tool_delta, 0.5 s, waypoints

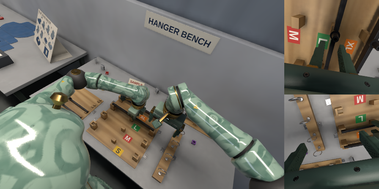R 159 502 251, 0 100 0, -84 0 54, 110. L 53 667 388, 0 100 0, 54 0 84, 28. Base. Camera 751, 11 76 64, 99 -14 0

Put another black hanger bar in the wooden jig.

R500500500 L605470452500500500504 B500500500
